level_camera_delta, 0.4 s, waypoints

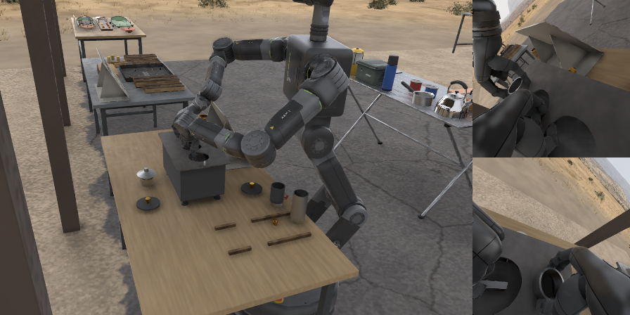R -183 682 1539, 1 100 3, -100 1 5, 48, tips 16 16 124, 24 79 125, 6 79 125, -10 43 56, -22 42 51. L -134 722 1409, 0 100 4, 1 4 -100, 0, tips 19 -42 107, 19 -51 108, 7 -45 63, -10 -43 56, -22 -42 51. Base. Camera 883, 2 45 89, 100 -4 0

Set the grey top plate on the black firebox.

R501501499500500500506t500496500i500503500m501503500r500500501l500500500 L500500499500500500525t498522500i497477500m500502511r500502505l500502506 B500500500
